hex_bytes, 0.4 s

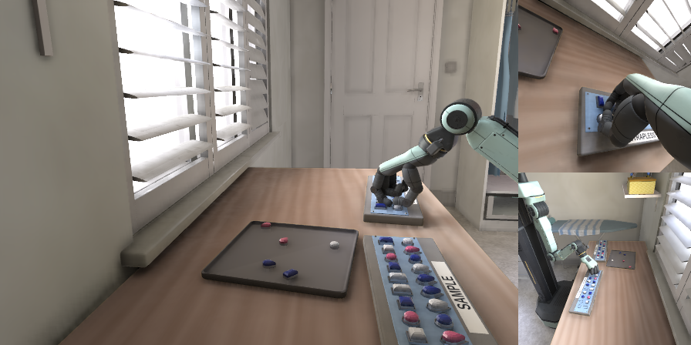R 327 305 901, -2 100 0, -70 -2 72, 0, tips 23 51 121, 24 70 131, 8 52 90, -14 49 80. Base. Camera 333, -1 22 97, 100 3 0

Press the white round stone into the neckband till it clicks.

8FC85C63A8077EE7B8BFF8057BD7E980181C7F3800800800800800800800800800
